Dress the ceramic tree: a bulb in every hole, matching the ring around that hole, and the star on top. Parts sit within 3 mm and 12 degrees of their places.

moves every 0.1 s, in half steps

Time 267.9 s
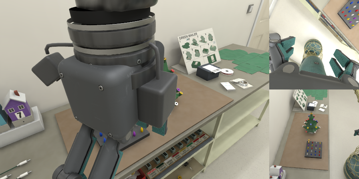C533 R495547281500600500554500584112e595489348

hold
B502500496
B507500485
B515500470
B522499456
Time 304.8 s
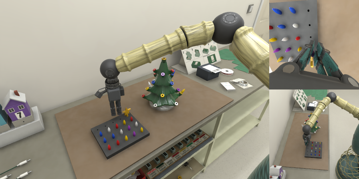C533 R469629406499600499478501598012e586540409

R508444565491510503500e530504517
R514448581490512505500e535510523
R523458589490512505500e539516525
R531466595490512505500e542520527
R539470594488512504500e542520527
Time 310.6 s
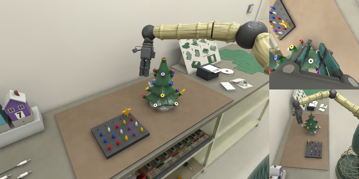C533 R506611464484593468525535590025e621552427

R427504421509500497500e457474482
R435508417509502497500e460474481
R437510414510500495500e458472477
R440510413510500495500e456472476
R442510410509500497500e453472474
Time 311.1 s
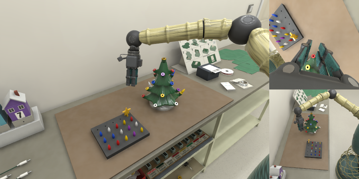C533 R488613442488597477527525593025e609544421

R445510409509500497500e452472471
R447510408509500497500e449472469
R446510407508500495500e445474467
R446512407509500494500e440476463
R446512407510500495500e438476460
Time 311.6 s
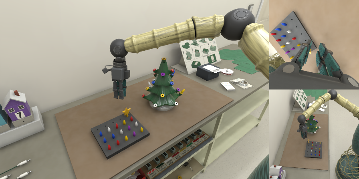C533 R473616417493599486528516595025e594537412

R446512407509500497500e437478457
R446512407509500497500e434482455
R447514408508500495500
R446518410508500495500
R444520413509500497500e426492445
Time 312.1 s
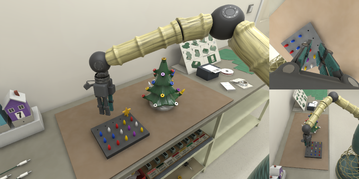C533 R459621393497600494528506596025e576532399

R451520425509500497500e436498451
R462518442507500497500
R476514463504500498500
R486508477
R495504490
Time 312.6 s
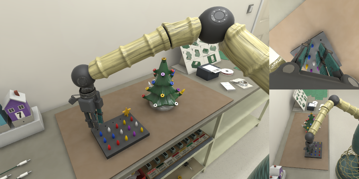C533 R450625379500600500528500596025e564532389

hold
R500500500
hold
hold
hold
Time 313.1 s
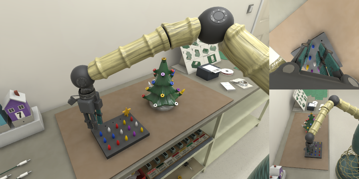C533 R449625378500600499528501596025e563532389

hold
hold
R500526500
R500552500e488522507
R498564499e486528507
R499556502e487524506
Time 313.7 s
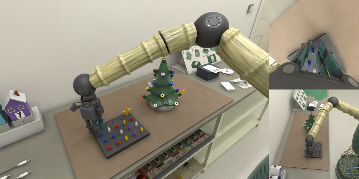C533 R449635378500600499528501596025e561536390

R501540498e490518505
R501520498502500501500e495510504
R500508500e499504502
hold
hold
R500498500500500500475
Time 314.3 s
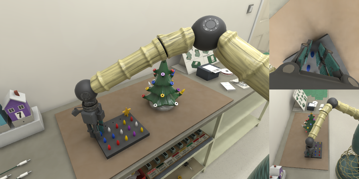C533 R449640378500600500528500596025e560538391

hold
hold
hold
hold
hold
R500484500
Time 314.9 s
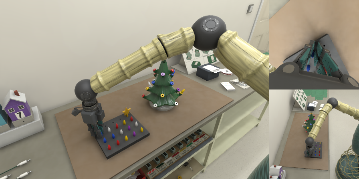C533 R449639378500600500528500596012e560538391

R502466501
R511446509502500497500
R523434520504500493500
R539430532507500490500e530464498
R552430546509500487500
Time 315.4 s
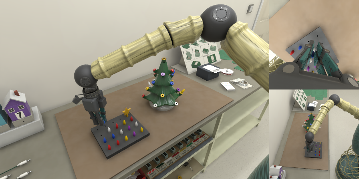C533 R455624384505600504528495596012e565531389

R565436557508500484500
R573442564509500482500e542462501
R578448567512500482500e544466505
R578452570512500482500e544466502
R580454571512500482500e545466501
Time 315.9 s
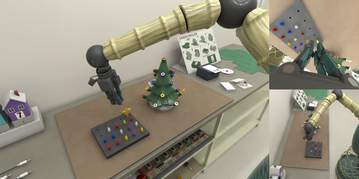C533 R475609401519597513527482595012e578520390

R583456571510500480500e543470500
R585460572512500482500e543472500
R585464572512500482500e544474502
R586472573512500482500e541476503
R585482572512500482500e538482503
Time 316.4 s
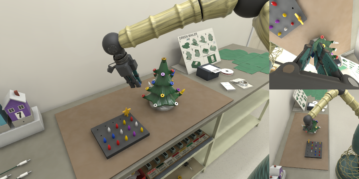C533 R498600420534591523523469592012e590513391

R573492560510500485500e531488504
R556498546508500488500e524492504
R536502528505500492500e512496503
R522502517504500493500
R509500508
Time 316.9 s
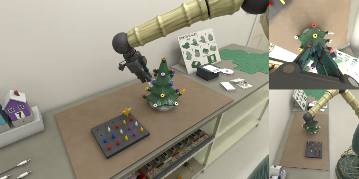C533 R509599429542587527520462590012e596511392

hold
R500500500
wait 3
R501502498
R506504499
R508506498
